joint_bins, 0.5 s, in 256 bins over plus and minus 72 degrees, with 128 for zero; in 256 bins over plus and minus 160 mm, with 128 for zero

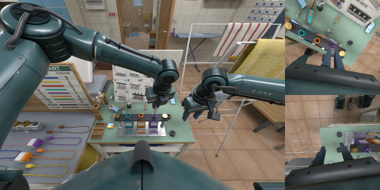R joints 91 60 -94 126 -92 87 55, 361 -223 185, 0 0 -100, -19 98 0, 46. L joints 112 -1 -111 94 101 -71 106, 413 -65 209, 19 6 -98, 27 -96 -1, 10. Torso joints 453. Base. Head 0 44. Camera 112 0 565, 72 0 -69, 0 -100 0

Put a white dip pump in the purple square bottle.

128 128 128 128 128 128 128 106 119 124 120 127 119 136 133 52 128 128 128 128 128 128
